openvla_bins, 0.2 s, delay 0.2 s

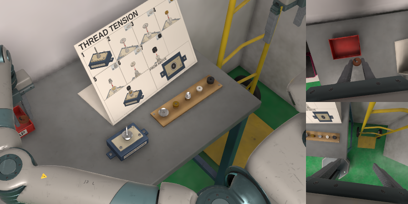R 413 -229 1271, -1 62 79, 81 -46 37, 128. L -401 50 1230, 2 61 79, 77 -52 37, 34. Base. Camera 1097, 1 -62 -79

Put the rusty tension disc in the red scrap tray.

128 128 128 128 128 128 255 121 133 135 128 128 128 47 128 128 128
